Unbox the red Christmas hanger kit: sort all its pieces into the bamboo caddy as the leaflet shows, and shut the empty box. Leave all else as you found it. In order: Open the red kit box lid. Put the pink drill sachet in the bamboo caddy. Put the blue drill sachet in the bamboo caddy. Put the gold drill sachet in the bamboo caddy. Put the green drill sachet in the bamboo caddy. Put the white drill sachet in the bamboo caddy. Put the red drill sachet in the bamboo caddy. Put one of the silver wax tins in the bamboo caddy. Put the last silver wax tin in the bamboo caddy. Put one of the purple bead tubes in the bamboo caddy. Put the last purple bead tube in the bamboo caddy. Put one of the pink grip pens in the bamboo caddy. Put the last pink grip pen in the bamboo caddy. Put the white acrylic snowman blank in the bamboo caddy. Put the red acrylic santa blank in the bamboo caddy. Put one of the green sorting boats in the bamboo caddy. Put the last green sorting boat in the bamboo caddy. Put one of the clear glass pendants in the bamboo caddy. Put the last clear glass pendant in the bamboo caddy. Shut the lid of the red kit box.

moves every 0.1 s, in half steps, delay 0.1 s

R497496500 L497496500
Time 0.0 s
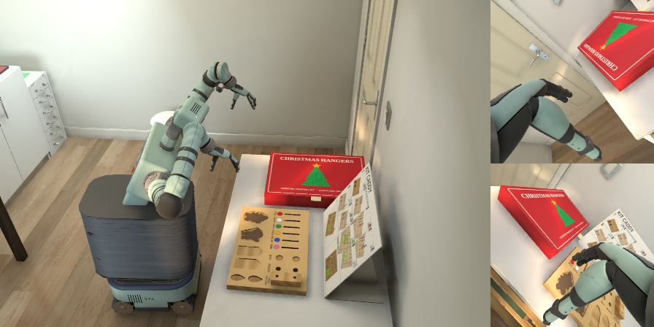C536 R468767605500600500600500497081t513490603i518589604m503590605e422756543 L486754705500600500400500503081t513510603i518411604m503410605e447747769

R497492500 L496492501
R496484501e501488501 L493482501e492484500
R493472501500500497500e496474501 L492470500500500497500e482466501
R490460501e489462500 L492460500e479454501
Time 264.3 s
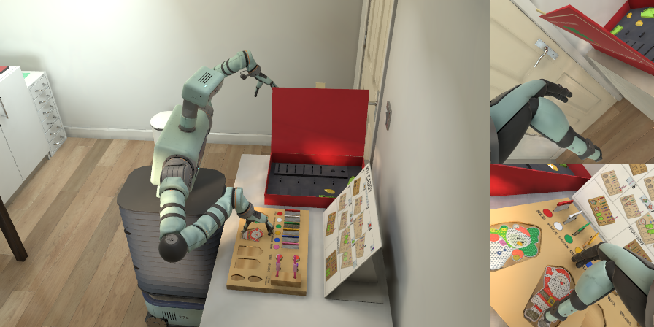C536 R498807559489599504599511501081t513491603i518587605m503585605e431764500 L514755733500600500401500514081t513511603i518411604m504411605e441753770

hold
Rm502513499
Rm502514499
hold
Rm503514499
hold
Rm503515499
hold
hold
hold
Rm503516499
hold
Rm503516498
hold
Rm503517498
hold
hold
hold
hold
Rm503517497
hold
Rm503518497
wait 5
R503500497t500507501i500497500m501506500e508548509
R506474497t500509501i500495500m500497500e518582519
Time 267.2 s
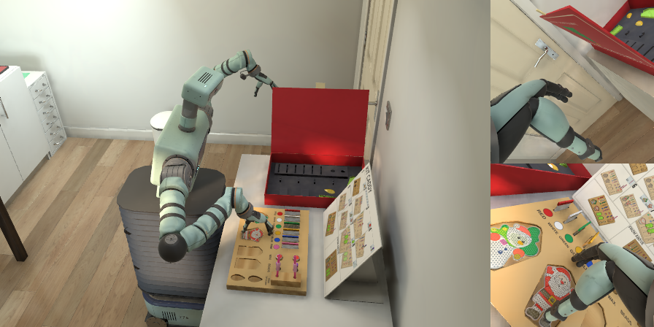C536 R497807559489599504599511501081t513491603i518587605m503587605e431764500 L514755733500600500401500514081t513511603i518411604m504411605e441753770

R506438497i500495500m499491500e528526509
R499408499t500506500i500495500m499493500e528446492
R497396503t500505500i500495500m500495500e528412489
R510400507500498500500t500506500i500495500m500494500e534414495
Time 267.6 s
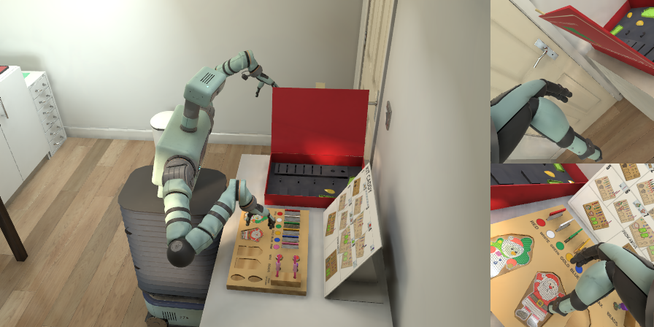C536 R499795558484599506599516502070t513501604i518580605m504586605e436768501 L515755732500600500401500514081t513511603i518411604m504411605e441752770

R538428522500492500500t500507500i500495500m500494500e566450508
R564456541501488499500t500507500i500495500m500495500e599492521
R578478552501484496500i500495500m500495500
R581494558500482494500t500504500i500495500m500495500
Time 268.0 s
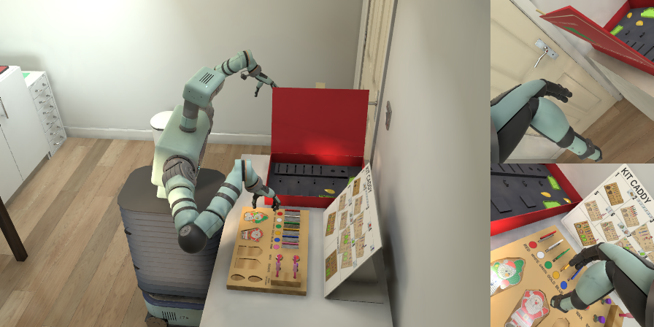C536 R507778564484599505599516507056t513508604i518574605m504579605e450756502 L515755732500600500401500513081t513511603i518411604m504411605e441753770

R582504559500482494500t500504500i500495500m500495500
R582510559500482494500i500495500m500495500e591550562
R581516561502482493500t500503500i500495500m500495500e581554566
R581520561502484493500t500503500i500495500m500495500e571552570
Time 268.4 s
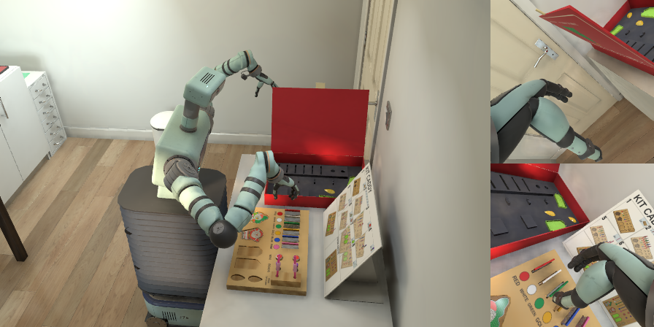C536 R525778576486599502597513520045t513513604i518568605m504573605e472763513 L515755732500600500401500514081t513511603i518411604m504411605e441752770

R581524558502484493500t500503500i500495500m500495500
R580524556500484492500t500503500i500495500m500495500
R578528555502484493500t500503500i500495500m500495500
R578532555502484493500t500504500i500495500m500495500
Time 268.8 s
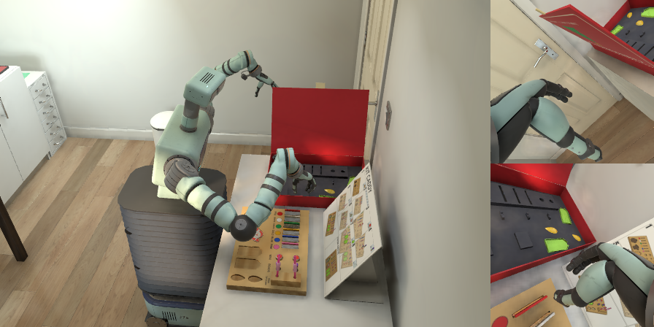C536 R544783589489599501594510532036t513516604i518562605m504567605e486771529 L515755733500600500401500514081t513511603i518411604m504411605e441753770

R578536555502484493500t500504500i500495500m500495500
R575540555502484493500t500504500i500495500m500495500
R570544552503484492500t500504500i500495500m500495500
R563548545502486493500t500504500i500495500m500495500
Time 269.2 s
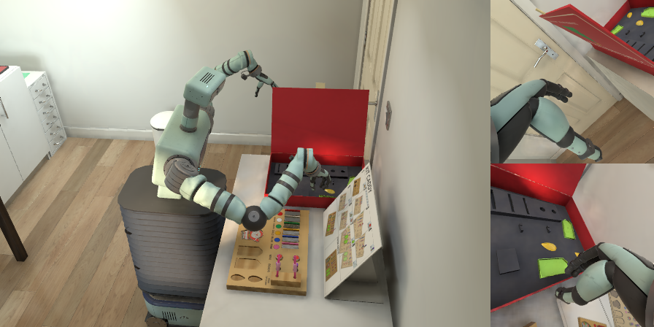C536 R562791602492600500589507544025t513520605i518556605m504560605e495776546 L515755733500600500401500514081t513511603i518411604m504411605e441753770

R542548529500492494500t500504500i500495500m500495500
R520544514501496496500t500504500i500495500m500495500
R504526504t500504500i500495500m500495500
R499508499t500505500i500494500m500495500
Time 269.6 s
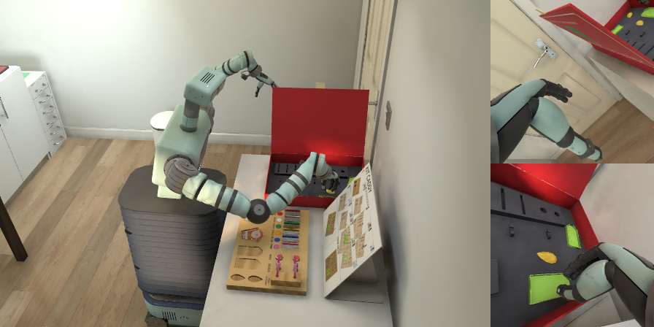C536 R572800609494600500586505550016t513524605i518550605m504555605e498779556 L515755733500600500401500514081t513511603i518411604m504411605e441753770

Rt500505500i500494500m500495500
Rt500505500m500495500
Rt499505500i500497499m500495500
Rt499505500m500495500
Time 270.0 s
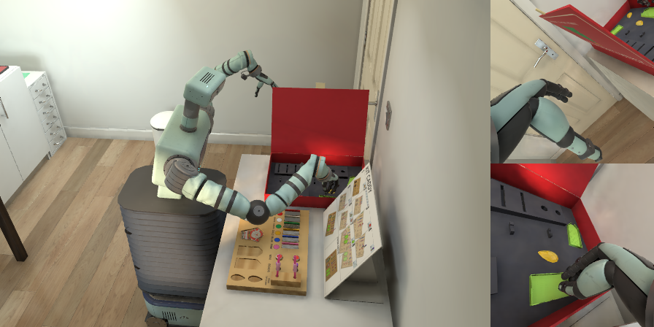C536 R572802609495600501586504551003t513530605i518544606m504548605e497780556 L515755733500600500401500514081t513511603i518411604m504411605e441753770

Rt500505500m500495500
Rt500504498i500497499m500499499
Rt501506498i499495499m500499499
Rt501504498i499496499
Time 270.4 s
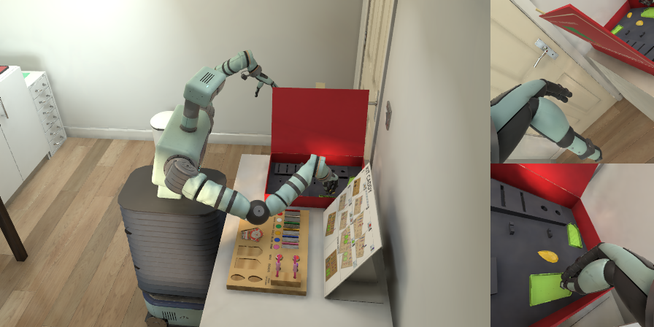C536 R572802609495600501586504551000t513534605i518543605m504543605e497780556 L515755733500600500401500514081t513511603i518411604m504411605e441753770

hold
hold
hold
Rt501504499
hold
Ri500497499
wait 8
Ri500498499
hold
hold
hold
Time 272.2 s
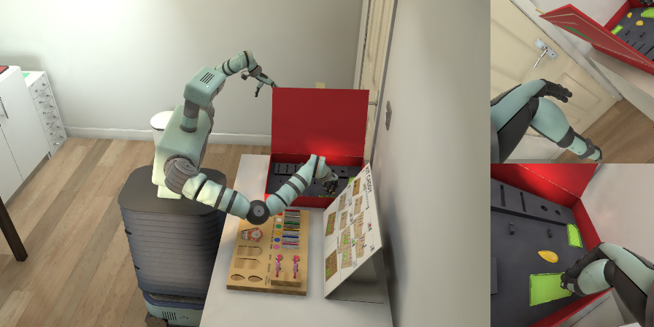C536 R572802609495600501586504551000t512534604i518541605m504543604e497780556 L515755733500600500401500514081t513511603i518411604m504411605e441753770

Rt501504498
hold
hold
Rt501504499
hold
hold
hold
Rt501504499i500501500
hold
hold
hold
Rt500503498i501501500
hold
hold
Ri500501500
hold
hold
hold
hold
hold
Rt501504499
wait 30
Ri500500499
hold
hold
hold
hold
hold
hold
hold
hold
hold
hold
hold
hold
hold
hold
hold
hold
hold
hold
Ri500501500
hold
hold
hold
hold
hold
hold
hold
hold
hold
Rt501503499
hold
hold
hold
hold
hold
hold
hold
hold
hold
hold
hold
hold
hold
hold
hold
hold
hold
hold
hold
hold
hold
hold
hold
hold
hold
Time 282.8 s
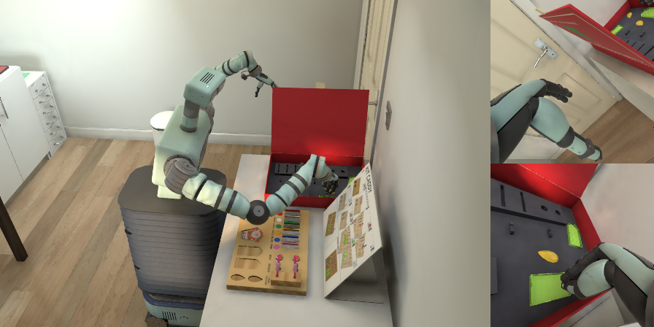C536 R572802609495600501586504551000t511533603i518540605m504543604e497780556 L515755733500600500401500514081t513511603i518411604m504411605e441753770

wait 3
R497514500500500494500
R497534500499500490500
R497540500499502493500
R499536499
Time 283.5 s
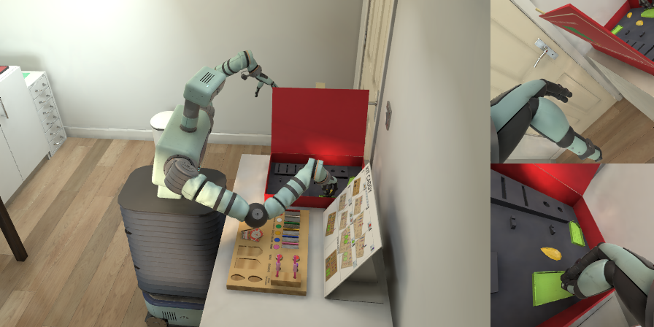C536 R572806609499600500586501551000t511533603i518540605m504543604e496783555 L515755733500600500401500514081t513511603i518411604m504411605e441753770

R497526497499500499500
R496514499
R486504503
R476500507t501505499i500499499
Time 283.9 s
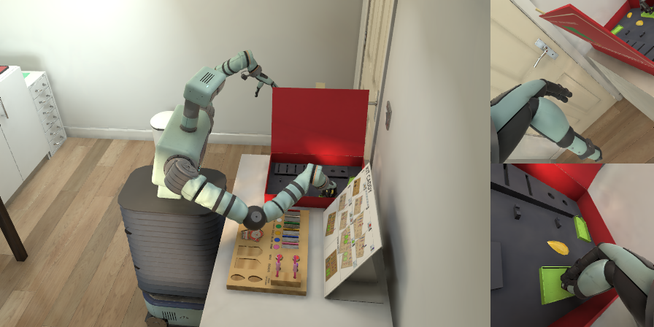C536 R572813609500600500587500550000t511533603i518540605m504543604e494786556 L515755733500600500401500514081t513511603i518411604m504411605e441753770

R474500508
R474500508t502505499
R474500508i499499499
R474500508t502505499
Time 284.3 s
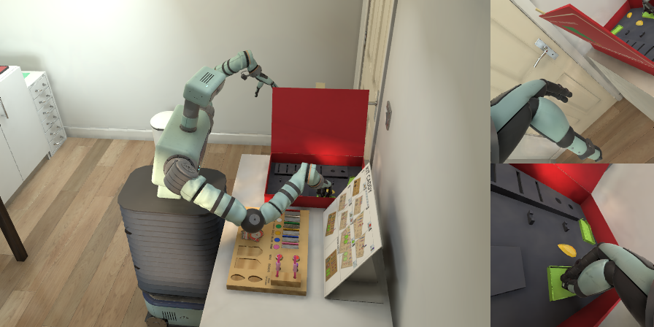C536 R567813611500600500587500550000t511535603i518540605m504543604e493789554 L515755733500600500401500514081t513511603i518411604m504411605e441753770

R473500509i499498499
R474500508
R484498504
R494496500
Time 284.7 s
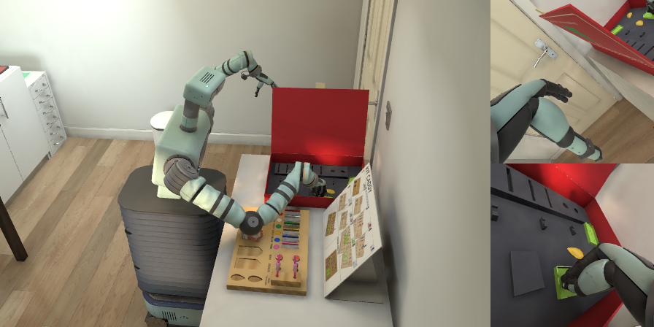C536 R562813614500600500587500550000t510535604i517540605m504543605e491790553 L515755733500600500401500514081t513511603i518411604m504411605e441753770

R497488497e500500506
R497476497e504496504
R497458500
R497442500t503505499
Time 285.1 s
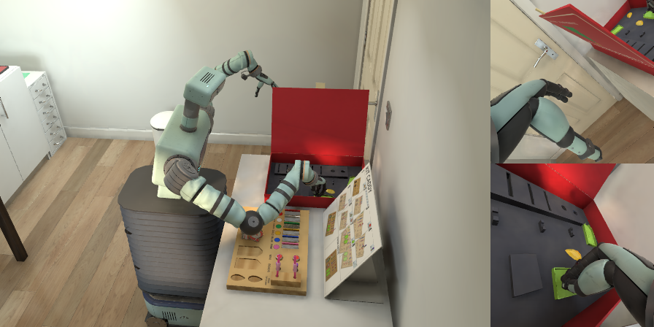C536 R562810614500600500587500550000t510534604i517539604m504543605e491790553 L515755733500600500401500514081t513511603i518411604m504411605e441753770

R496426499500498500500t502497501i501507502m499507501
R497418497500494500500t502482502i501523503m499521502
R499434499500482500500t502472501i501530502m500528501
R499460499500468500500t501475500i500527500
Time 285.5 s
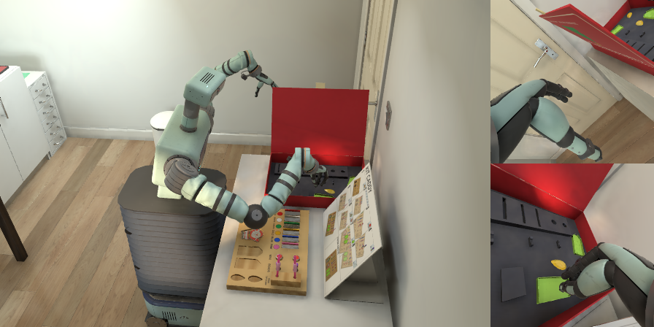C536 R562794614500600499584500554016t512525606i518551608m503556606e496782553 L515755733500600500401500514081t513511603i518411604m504411605e441753770

R499476499501464499500i500519498m500513499
R499484499503464500500t500493499i500509498
R497490497500464500500
R497494497500464500500
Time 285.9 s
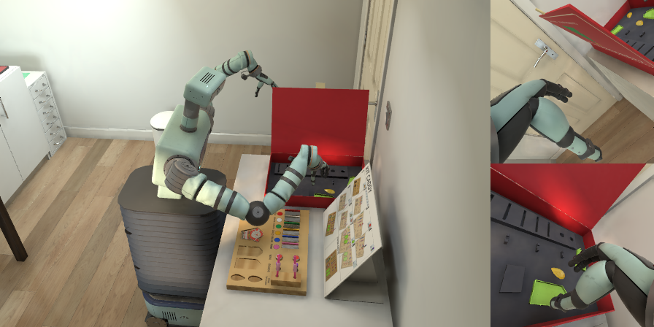C536 R562790614500600500567500575056t512505605i518574606m503574606e497778553 L515755733500600500401500514081t513511603i518411604m504411605e441753770

R497498500500464500500
R497502500500462500500
R499506499500462500500
R499512499500466500500
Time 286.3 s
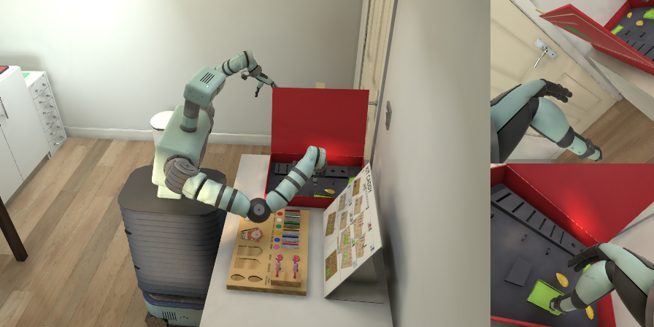C536 R562790614500600500542500591057t512504605i518574606m503574606e498777555 L515755733500600500401500514081t513511603i518411604m504411605e441753770

R497524500500474500500
R496534499500484500500
R497522497
R499504499500498500500
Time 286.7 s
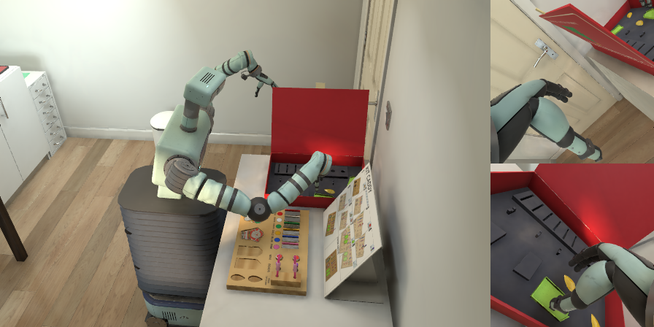C536 R562796614500600500526500597057t512504605i518574606m503574606e499778558 L515755733500600500401500514081t513511603i518411604m504411605e441753770

hold
hold
hold
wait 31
R513500493499502499500
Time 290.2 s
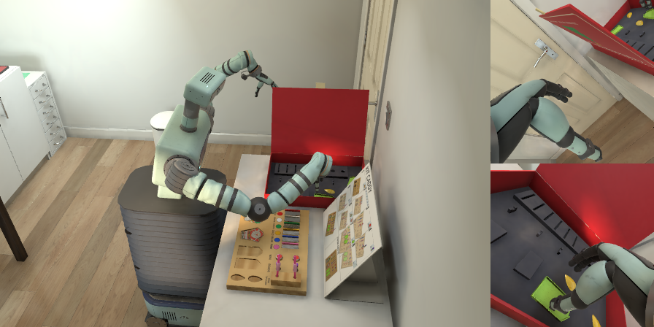C536 R562797614500600500526500597057t512504605i518574606m503574606e499778558 L515755733500600500401500514081t513511603i518411604m504411605e441753770

R527508488499504499500
R521524490
R509538494501502499500
R500544497
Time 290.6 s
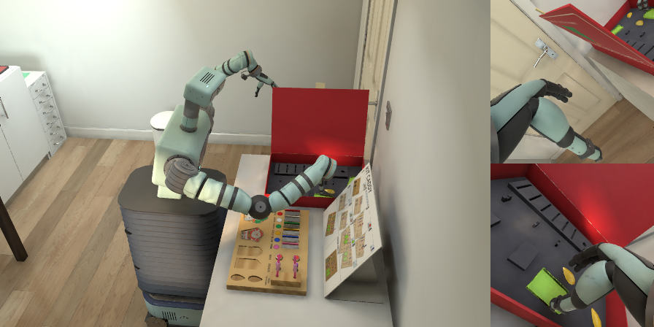C536 R566800612500600499527501596057t512504605i518574606m503574606e499777560 L515755733500600500401500514081t513511603i518411604m504411605e441753770

R497544497
R497542497
R497534500
R497518500
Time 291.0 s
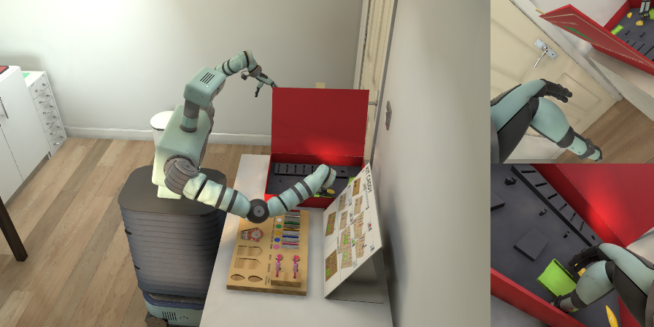C536 R567810612501600500528500596057t512504605i518574606m503574606e497783561 L515755733500600500401500514081t513511603i518411604m504411605e441753770

hold
R497498497
Rt500501500i500499500m500497500
Rt500503500i500497500m500495500
hold
Rt500503500i500497500m500495500
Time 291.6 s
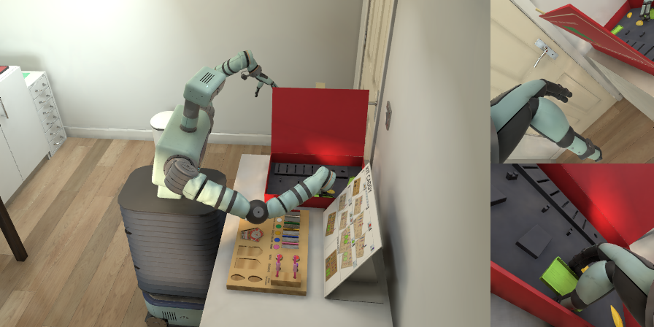C536 R567813612501600500528500596055t513505605i518573606m503573605e497784561 L515755733500600500401500514081t513511603i518411604m504411605e441753770

Rt500503500i500496500m500495500
Rm500495500
Rt500503500i500496500m500495500
Rt500503500i500496500m500495500
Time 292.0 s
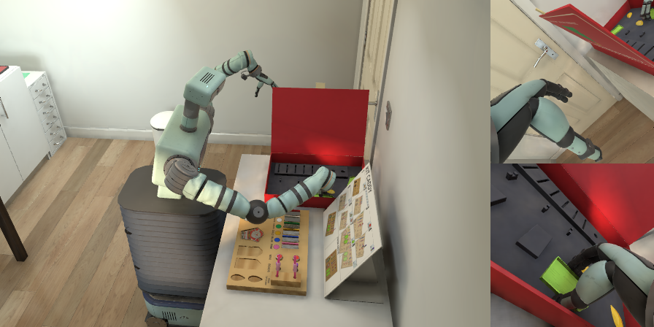C536 R567813612501600500528500596048t513508605i518569606m503567605e497784561 L515755733500600500401500514081t513511603i518411604m504411605e441753770

Rt500504500i500495500m500495500
Rt500499500i500494500m500499500
Ri500494500
Ri500498500m500499500
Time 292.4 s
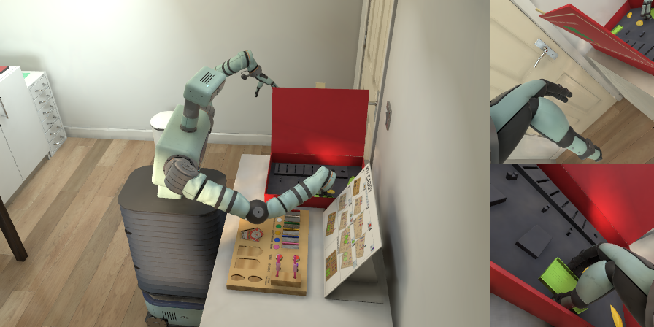C536 R567813612501600500528500596043t513509605i518565606m503564606e497784561 L515755733500600500401500514081t513511603i518411604m504411605e441753770

Rt500506499i500497499m500497499
Rt501509499i499495499
hold
Ri500494499m500496499
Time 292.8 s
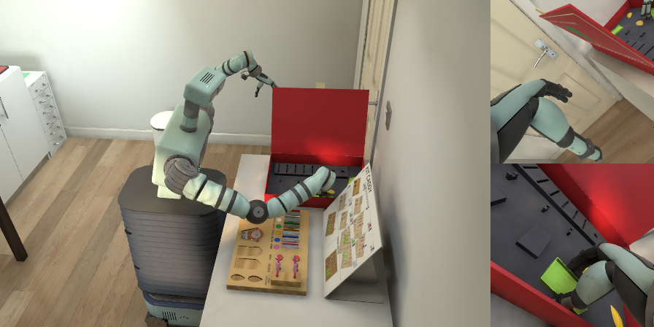C536 R567813612501600500528500596042t513509604i518564605m503563605e497784561 L515755733500600500401500514081t513511603i518411604m504411605e441753770

hold
hold
Rt500507500
hold
R497488500
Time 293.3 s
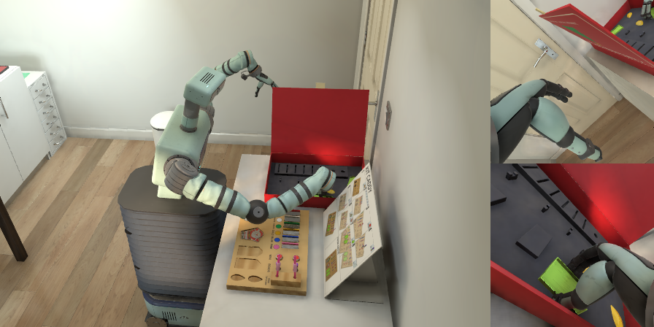C536 R567813612501600500528500596041t513509604i518563605m503563605e497784561 L515755733500600500401500514081t513511603i518411604m504411605e441753770

R497476500
R497462497
R497450497
R497434497
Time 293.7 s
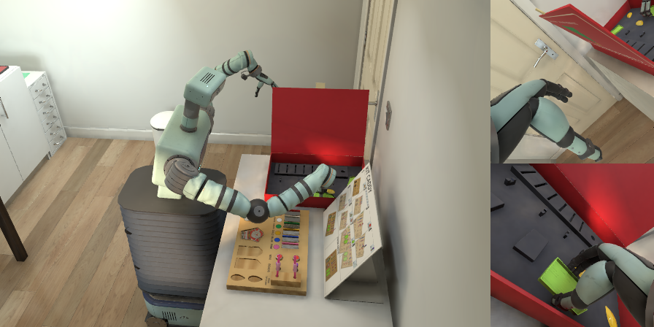C536 R567808612501600500528500596041t513509605i518563605m503563605e498782561 L515755733500600500401500514081t513511603i518411604m504411605e441753770

R497418500e515460507
R497424500e514462509
R496442499
R497466497
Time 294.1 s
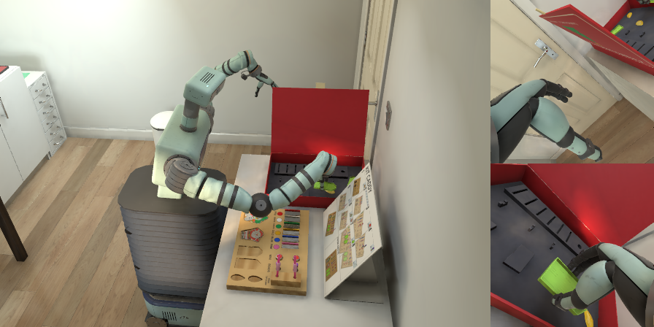C536 R567793612501600500528500596041t513509605i518562605m503562605e500774561 L515755733500600500401500514081t513511603i518411604m504411605e441752770

R499484499
hold
hold
hold
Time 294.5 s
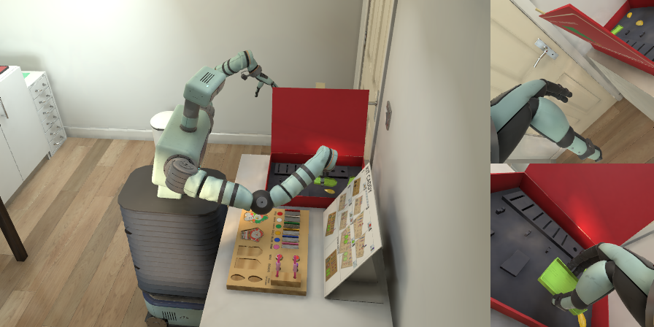C536 R567789612501600500528500596041t513509605i518562605m503562605e501772560 L515755733500600500401500514081t513511603i518411604m504411605e441753770

hold
B500502500
B500512500
R497498500 B500527499
Rt499508500i499496500m501498500 B500540499
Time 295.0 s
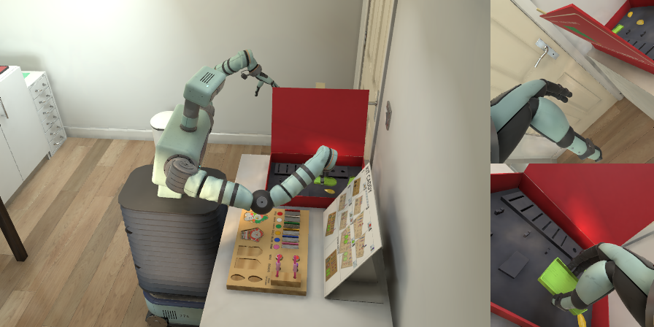C536 R567789614501600501528499596041t513509605i518562605m503562605e502772563 L515755734500600501401500514081t513511603i518411604m504411605e441753772

B500548499
B500549499
B500543499
B500530500
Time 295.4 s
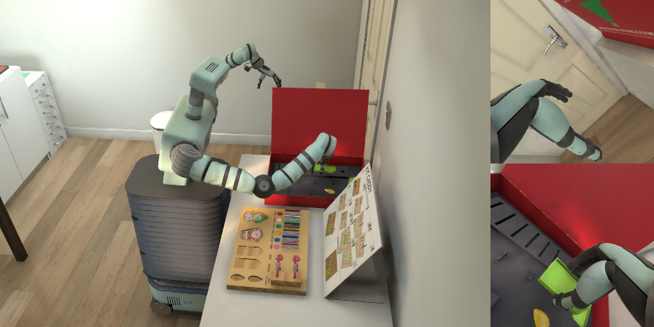C536 R570789634501600500528500596041t512509605i518563606m504563606e504772582 L518756755500600500401500514081t513511603i518411604m504411605e444753791

B500514500
hold
hold
hold
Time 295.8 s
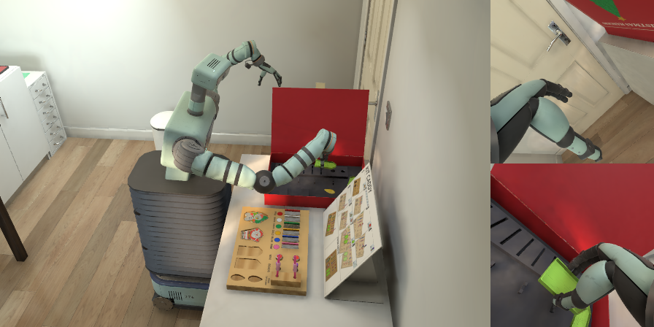C536 R571789641501600500528500596041t512509605i518563606m504563606e505772589 L519755761500600500401500514081t513511603i518411604m504411605e446752799

Rt501508499i500495499m500496499
hold
hold
hold
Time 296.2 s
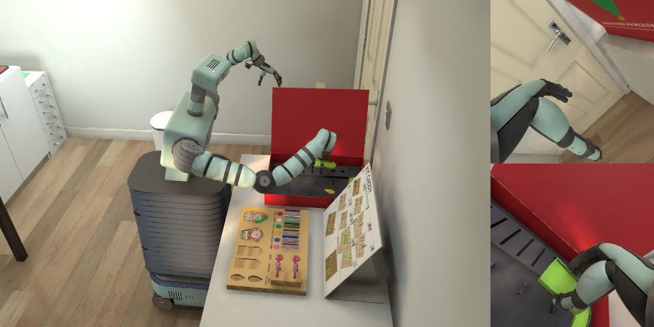C536 R571789642501600500528500596041t512509605i518563606m504563605e505772590 L519756762500600500401500514081t513511603i518411604m504411605e445753799

hold
hold
hold
hold
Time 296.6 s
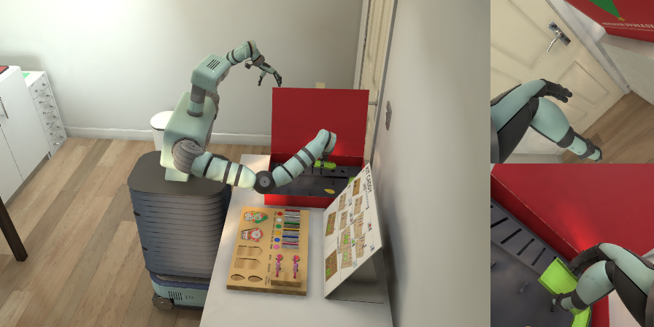C536 R571789641501600500528500596041t512509605i518563606m504563605e505772590 L519755761500600500401500514081t513511603i518411604m504411605e445753799

hold
hold
hold
R494474494500504500500
R489452488500508500500
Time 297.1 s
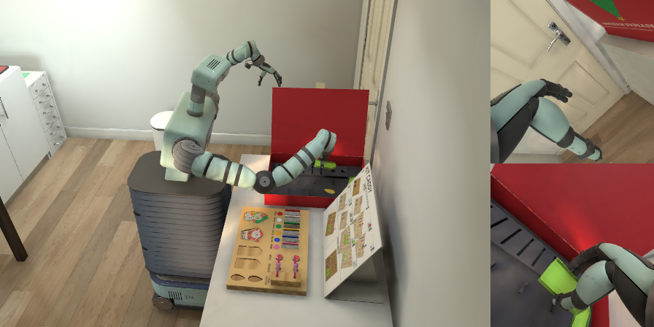C536 R570789641501600500529500596041t512509605i518563606m504563605e505772590 L519755762500600500401500514081t513511603i518411604m504411605e445753799

R478450474500518500500
R468460461500530500500
R464470454500536500500
R464478454501536501500
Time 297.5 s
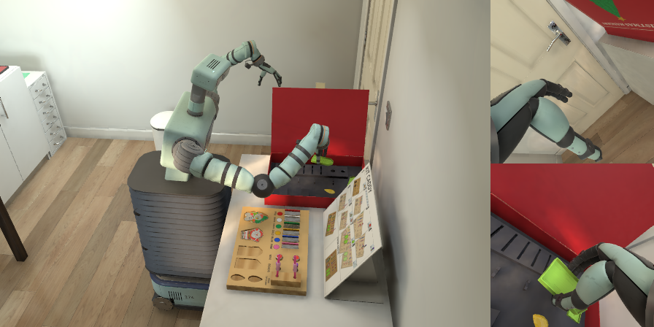C536 R566779635501600499545500589041t512509605i518563606m504563605e503770582 L519755762500600500401500514081t513511603i518411604m504411605e445753799

R464484454501536501500
R464486457500536500500
R464486457500536500500t502508499i500496499m499497499
R464488454501536501500
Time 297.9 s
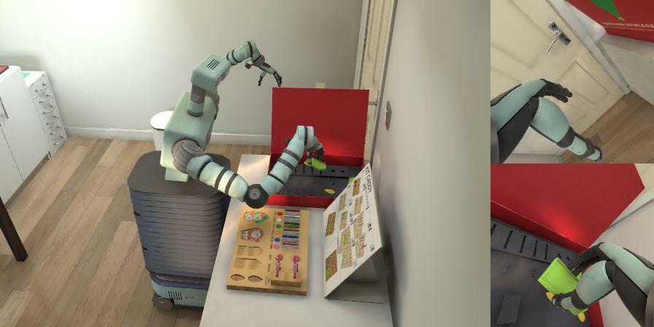C536 R559776626501600500566499575041t512509605i518563606m504563605e497771568 L519755762500600500401500514081t513511603i518411604m504411605e445753799

R464492454501536501500e470498457
R464494454500536503500e470496460
R465494456500534503500
R465496456500534500500
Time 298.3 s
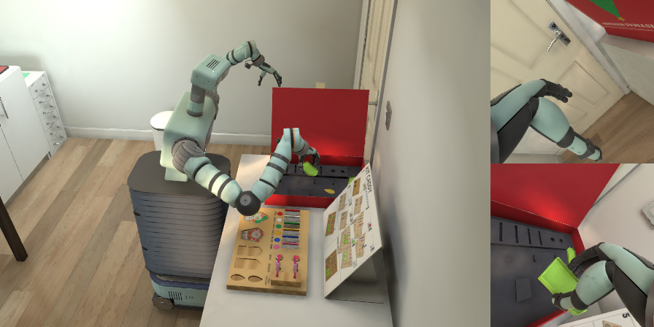C536 R550775615501600500586500551041t514509604i518563605m503563605e490770557 L519755762500600500401500514081t513511603i518411604m504411605e445753799

R464498454500536500500t499508500
R464498454500536500500
R465498456501536501500
R465498456500536503500
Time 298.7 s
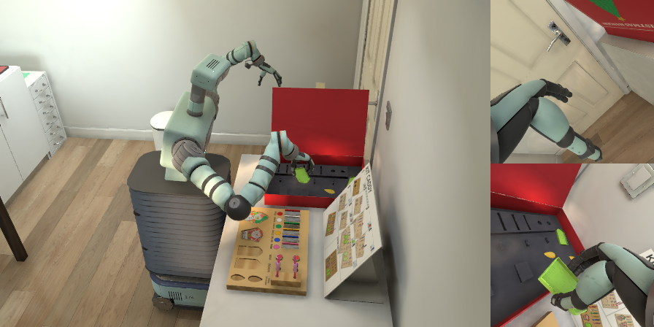C536 R543775605501600500597499525041t513509604i518563605m503563605e481766548 L519755762500600500401500514081t513511603i518411604m504411605e445753799

R465500456499536501500e467478471
R467502454500536500500e464480474
R468502453500536500500e462476475
R470502454500536500500e465472478
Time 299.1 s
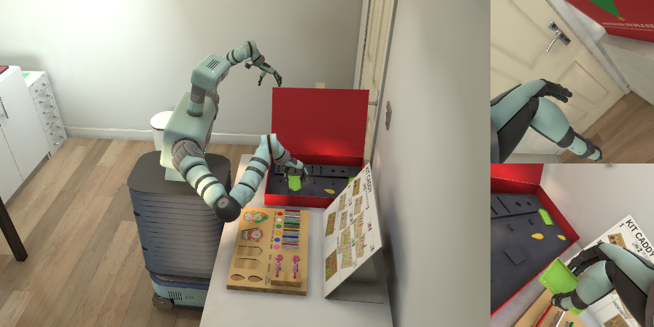C536 R536776595501600500600499497041t513509605i518563605m503563605e472761540 L519755762500600500401500514081t513511603i518411604m504411605e445753799

R470504454501536501500e466476480
R472504454500536503500
R474504453499536501500
R474504453500536500500
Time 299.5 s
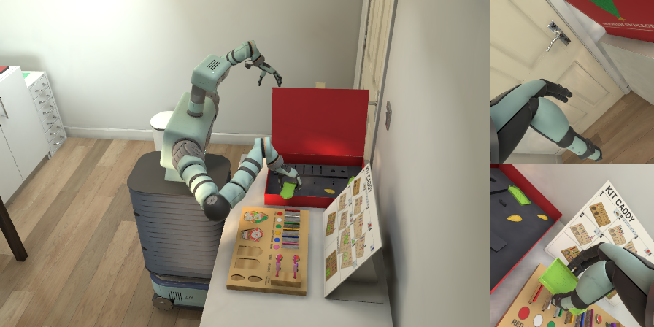C536 R529777585500600500595500470041t513509605i518563605m503563605e464755535 L519755762500600500401500514081t513511603i518411604m504411605e446753799

R475506451500536500500
R477508450500536500500
R477508450500536500500
R477510450499536501500
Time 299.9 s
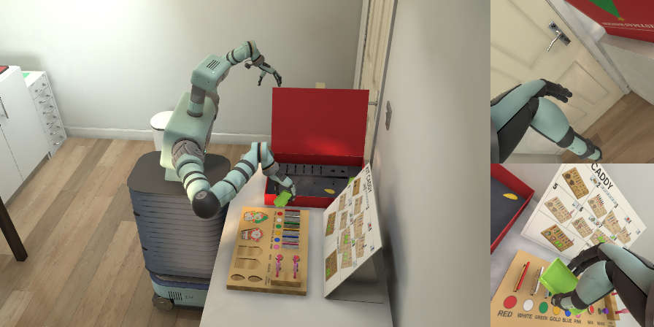C536 R524779574501600501583500444041t513509605i518563605m503563605e455748532 L519755762500600500401500514081t513511603i518411604m504411605e446753799

R474510450499536501500t499508500m501497500
R473510451500536500500
R470512451500536500500
R467514451500536500500
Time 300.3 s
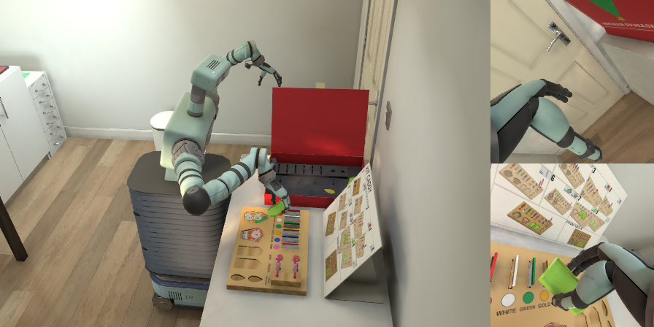C536 R519782563500600501564500423041t512509605i518563605m503563606e448743531 L519755762500600500401500514081t513511603i518411604m504411605e446753799

R465514453500536500500
R461514454500536500500
R460516455499536501500
R458518457499536501500
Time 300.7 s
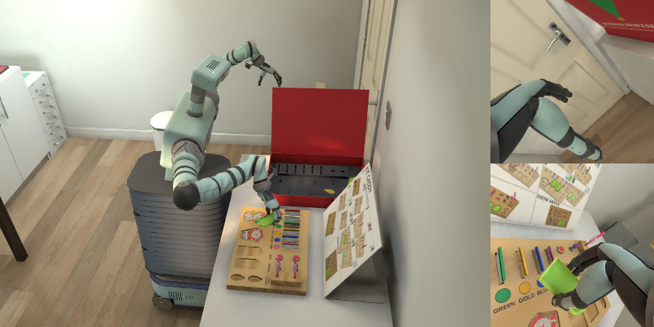C536 R511786553501600501540500408041t512509605i518563605m503563606e440737531 L519755761500600500401500514081t513511603i518411604m504411605e446753799

R454522458500536500500
R450524462500536500500
R445526464499536501500
R445528467500536500500
